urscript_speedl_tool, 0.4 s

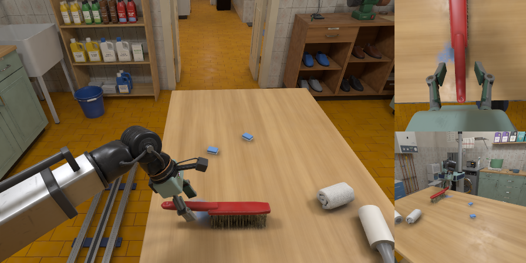R -31 543 417, 43 90 -1, -1 0 -100, 62. Base. Camera 611, -2 59 80, 100 3 0

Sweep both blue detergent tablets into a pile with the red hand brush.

speedl(in_tool([0.003, 0.000, 0.055, -0.01, 0.00, 0.01]), a=5)
rq_move(111)
set_base([0.000, 0.000, 0.000])
